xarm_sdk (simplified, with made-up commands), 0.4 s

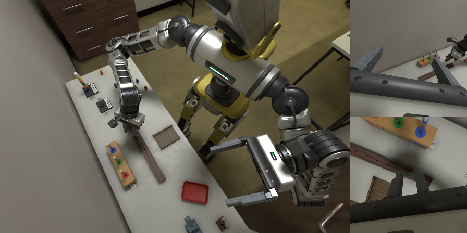R 423 -175 927, 30 7 -95, 34 -94 4, 26. L 383 189 1245, 77 -56 -31, -64 -71 -30, 110. Base. Camera 499 133 1634, -34 -27 -90, -67 74 3
right.set_servo_cartesian([423.5, -175.4, 926.5, 177.4, -18.0, 20.8])
right.set_gripper_position(201)
left.set_servo_cartesian([383.3, 188.8, 1244.6, -136.0, -64.4, -82.8])
left.set_gripper_position(850)
base.move(0.0, 0.0, 0.0)

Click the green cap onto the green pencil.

right.set_servo_cartesian([381.4, -173.7, 887.5, 180.1, -31.1, 8.4])
left.set_servo_cartesian([383.2, 188.8, 1244.1, -136.0, -64.4, -82.8])
